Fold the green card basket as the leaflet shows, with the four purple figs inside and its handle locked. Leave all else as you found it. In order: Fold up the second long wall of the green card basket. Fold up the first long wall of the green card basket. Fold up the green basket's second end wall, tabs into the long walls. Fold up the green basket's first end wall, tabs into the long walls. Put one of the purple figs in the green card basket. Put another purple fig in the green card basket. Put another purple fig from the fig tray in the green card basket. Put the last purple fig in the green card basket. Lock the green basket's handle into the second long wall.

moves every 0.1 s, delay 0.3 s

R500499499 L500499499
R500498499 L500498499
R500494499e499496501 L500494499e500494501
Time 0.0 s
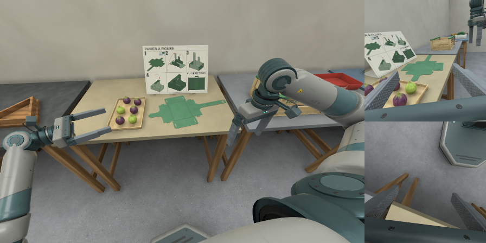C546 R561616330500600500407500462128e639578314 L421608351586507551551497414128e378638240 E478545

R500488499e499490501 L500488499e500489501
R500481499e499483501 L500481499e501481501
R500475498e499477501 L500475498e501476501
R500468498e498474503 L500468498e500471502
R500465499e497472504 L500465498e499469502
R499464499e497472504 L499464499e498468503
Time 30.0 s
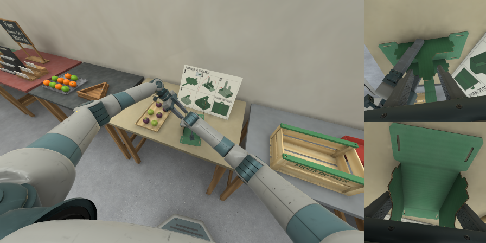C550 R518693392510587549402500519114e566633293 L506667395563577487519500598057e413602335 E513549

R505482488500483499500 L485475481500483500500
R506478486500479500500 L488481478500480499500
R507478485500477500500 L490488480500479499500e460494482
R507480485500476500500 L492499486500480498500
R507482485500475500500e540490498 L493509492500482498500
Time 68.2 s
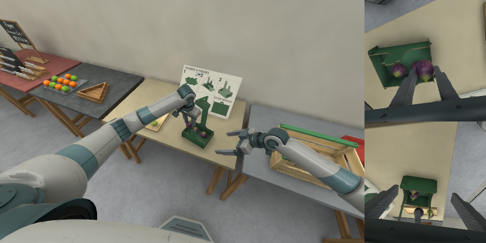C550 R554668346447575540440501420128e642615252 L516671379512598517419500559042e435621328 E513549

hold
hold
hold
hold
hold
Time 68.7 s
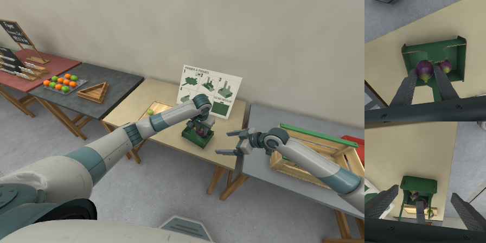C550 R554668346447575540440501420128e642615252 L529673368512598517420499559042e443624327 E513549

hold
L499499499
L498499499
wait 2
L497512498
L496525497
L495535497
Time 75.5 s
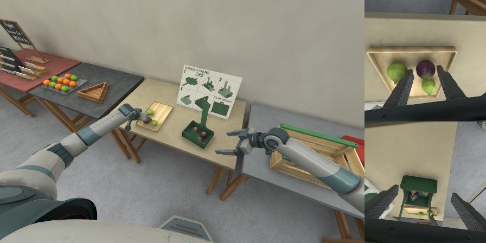C550 R554668346447575540440501420128e642615252 L437688407512583554402500521057e380624300 E513549

L500499499500500500496
hold
L500498499501500500497
hold
L500498499500500500497
hold
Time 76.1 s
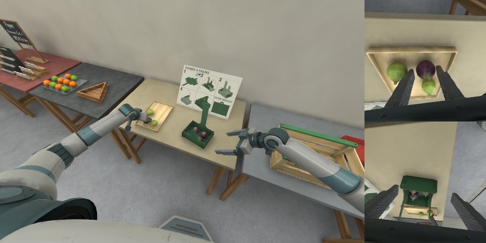C550 R554668346447575540440501420128e642615252 L437688407512583554402500521050e380624300 E513549

L500499499500500500497
hold
hold
L500491498
L500476495500500500497
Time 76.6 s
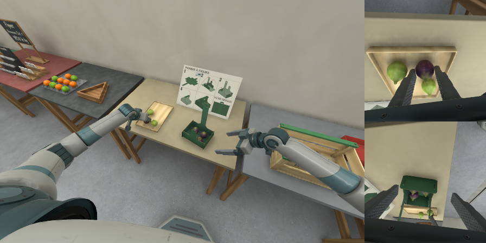C550 R554668346447575540440501420128e642615252 L437688407512583555402500521045e380624300 E513549

L501459493500501500496e488483506
L504448491499501501508e486478508
L516450489497504501500
L535461487494507503500
L553476487491510504500
L565487488489512505500
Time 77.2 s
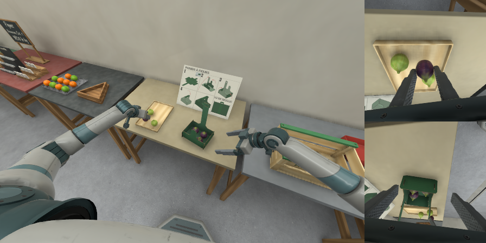C550 R554668346447575540440501420128e643615252 L437677405512583554402500522043e376618302 E513549

L570494488488513505500
L572496487488514505500
L572498487488514505500
L572498487489514505500
L572498486489514505500
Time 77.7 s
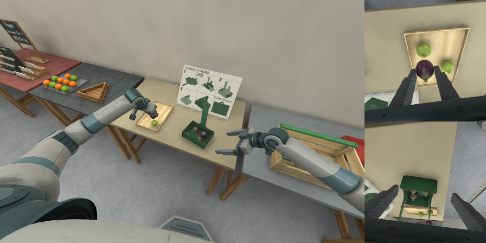C550 R554668346447575540440501420128e642615252 L455669401514589544406498534043e386618312 E513549

L572498485489514505500
L570499481490512505500
L568501475492510504500
L564504467494507503500
L560506461
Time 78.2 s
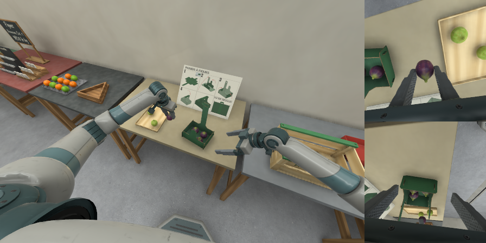C550 R554668346447575540440501420128e642615252 L486669396514596525415499553043e414617327 E513549

L553508459e536510499
L545508461
L533506470
L520503481
hold
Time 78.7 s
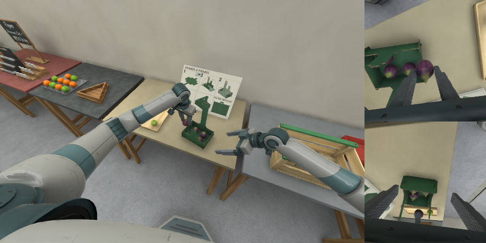C550 R554668346447575540440501420128e642615252 L510671383512598517419499559043e430620329 E513549

hold
hold
hold
hold
hold
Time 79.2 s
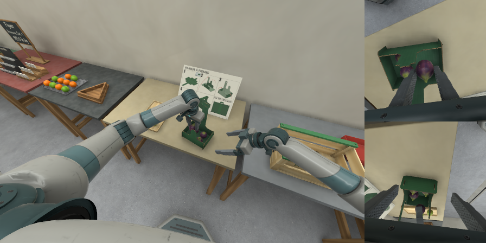C550 R554668346447575540440501420128e642615252 L517673377512598517419500559043e434622328 E513549

hold
L498499499
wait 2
L497511498
L496524497500501500500
L495535497
L496538497
L497535498
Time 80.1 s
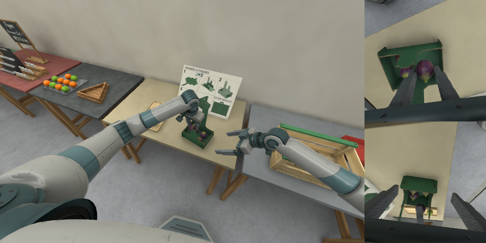C550 R554668346447575540440501420128e642615252 L516675377512598517420500559043e433623327 E513549

L498530498
L499520498
L499510499
hold
hold
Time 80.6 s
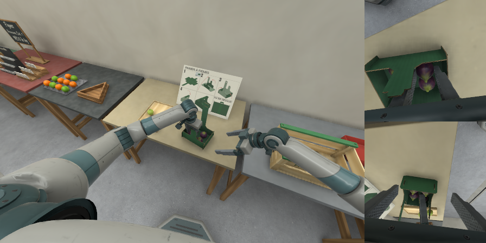C550 R554668346447575540440501420128e642615252 L516688376512598517420500560043e433627324 E513549

hold
L499503499499500500510
hold
hold
hold
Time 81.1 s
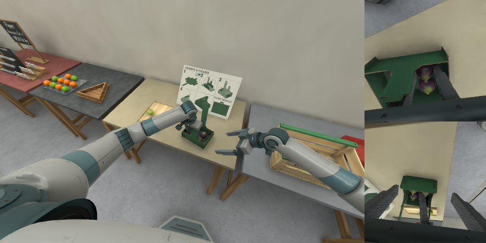C550 R554668346447575540440501420128e642615252 L516689376512598517420500560053e433628323 E513549

L498496499
L497487497
L496475496
L497460496
L497449496
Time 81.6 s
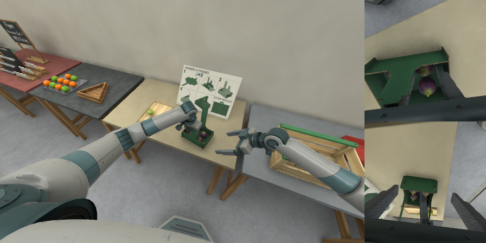C550 R554668346447575540440501420128e642615252 L516690376512598516420500560053e433628323 E513549

L501440498501500499500
L504435500503500498500
L509432502506500495500
L513430503509500494500
L516429504510500492500e502478515
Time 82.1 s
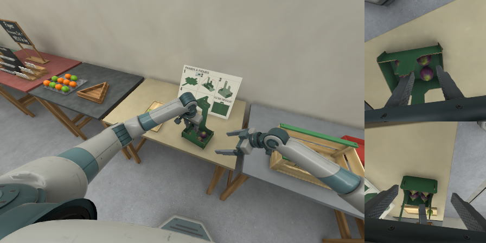C550 R554668346447575540440501420128e642615252 L515673375513598517420500560053e431624326 E513549

L518428504511500492500
L518428504511500491500
L518429504511500492500
L516435503510500492500
L514446502508500494500
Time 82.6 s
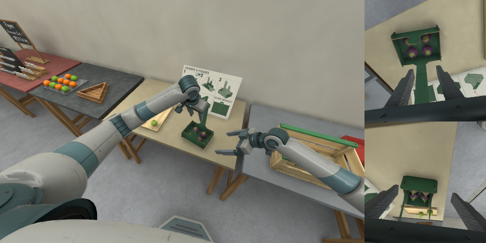C550 R554668346447575540440501420128e642615252 L521646377521593529420500560053e432616332 E513549

L509463501506500495500
hold
hold
hold
hold
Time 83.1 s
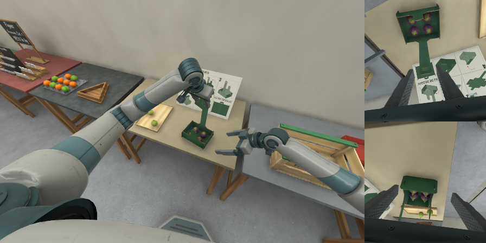C550 R554668346447575540440501420128e642615252 L527624378530587540420500560053e435608337 E513549

hold
L509501512500500500460
L519504526500500500460
L528510537500500500462
L529516539
L519525524
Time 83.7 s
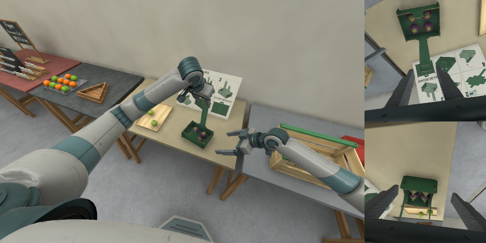C550 R554668346447575540440501420128e642615252 L528624380530587540420500560023e437608337 E513549

L504531505
L487529483
L475523469
L470520462
L470523460
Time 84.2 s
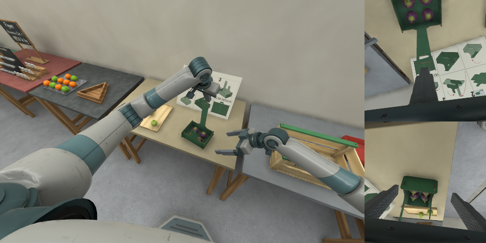C550 R554668346447575540440501420128e642615252 L536632389530587539420500560000e441610336 E513549

L472529463e468523482
L475536467
L479542473
L484546478
L489543485
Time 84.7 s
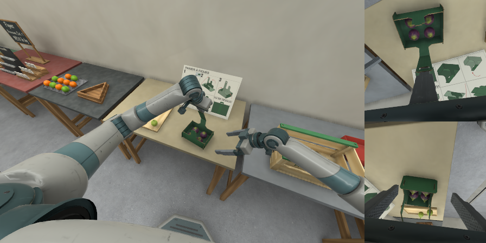C550 R554668346447575540440501420128e642615252 L526642376530586540420500560000e429620329 E513549

L494537491
L497529496
L498523498500500501500
L499515499
hold
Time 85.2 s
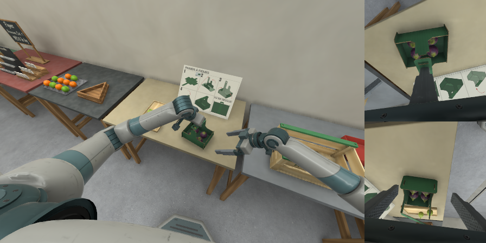C550 R554668346447575540440501420128e642615252 L521657370530586540420500560000e423627322 E513549

L499504499
L499501499
hold
hold
hold
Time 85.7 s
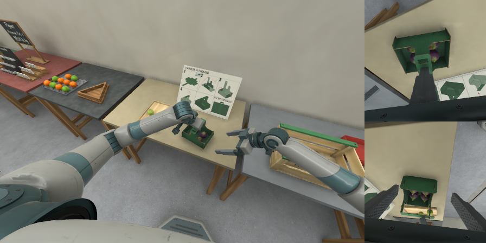C550 R554668347447575540440501420128e642615253 L521662370530586541420499560000e422629321 E513549

L498487500500500500540
L494474502500500499540
L480468509502500498540
L463472516503500497540
L449480521504500497530e449485495
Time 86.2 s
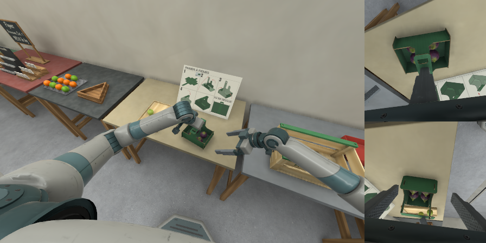C550 R554668346447575540440501420128e642615252 L521660369530587540420500560025e422628321 E513549

L440486525505500496500e441485489
L438489526506500496500e439484485
L438492526506500496500
L445492524505500496500
L453493520504500497500
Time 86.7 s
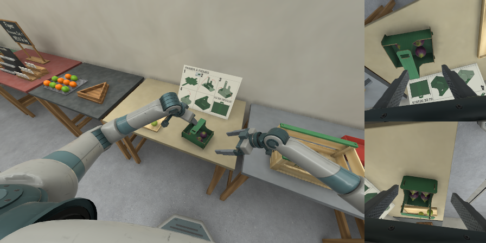C550 R554668346447575540440501420128e642615252 L508652375532584543420500560080e409623321 E513549

L469495513503500498500
hold
hold
L498499500
hold
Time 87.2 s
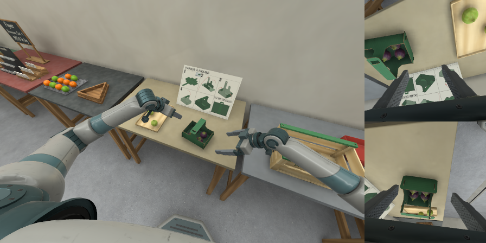C550 R554668346447575540440501420128e642615252 L487650384536580548420500560080e390618314 E513549

hold
hold
hold
hold
hold
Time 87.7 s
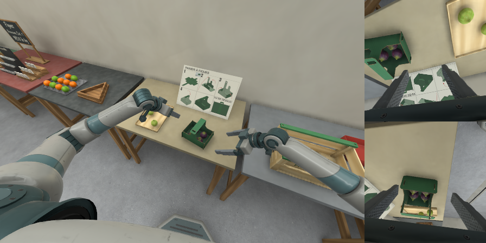C550 R554668346447575540440501420128e642615252 L486649385537579549420500560080e388618313 E513549

hold
hold
hold
hold
hold
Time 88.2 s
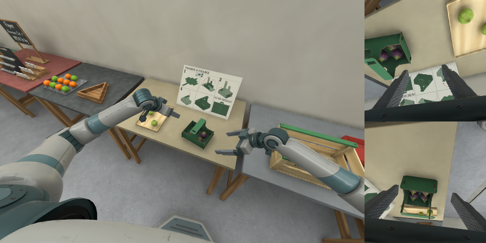C550 R554668346447575540440501420128e642615252 L486649385537579549420500560080e388618313 E513549

done
